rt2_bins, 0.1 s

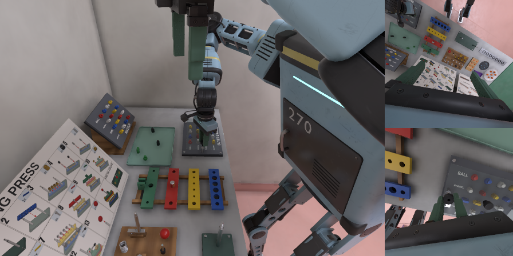R 282 -320 72, 0 0 -100, 24 -97 0, 23. L 432 -13 523, 0 0 -100, 0 100 0, 110. Base. Camera 512 332 632, -22 -78 -58, -97 25 2

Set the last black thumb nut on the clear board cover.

0 129 129 127 128 128 137 254 128 128 128 128 128 128 0 128 128 128
